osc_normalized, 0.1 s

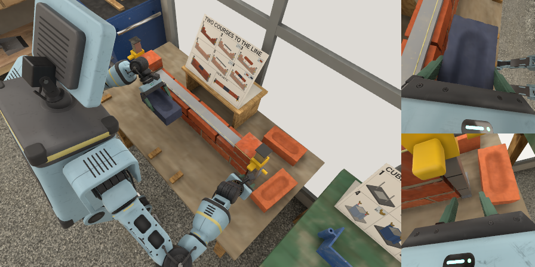R 490 -490 137, 71 0 -71, 0 -100 0, 50. L 438 70 231, -1 -66 -75, -100 0 1, 102. Base. Camera 75 -637 1191, 35 39 -85, 74 -67 0

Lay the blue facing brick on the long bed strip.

[0.000, 0.000, 0.000, 0.000, 0.000, 0.000, 0.09, 0.060, -0.068, 0.099, 0.000, 0.000, 0.000, -0.61, 0.000, 0.000, 0.000]
